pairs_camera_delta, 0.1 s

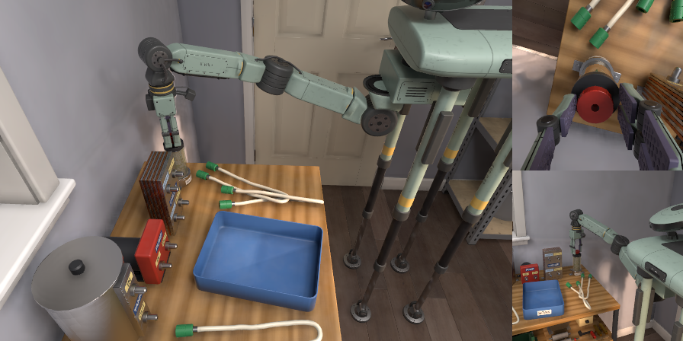R -248 -102 1025, 1 75 66, 23 64 -73, 46. Base. Camera 774, -1 -76 -66

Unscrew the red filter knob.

position x=-1 y=+0 z=+1 rotation rx=+0.0 ry=+1.9 rz=+1.6 grip=-1 | base forward=+0 left=+0 turn_left=+0.0
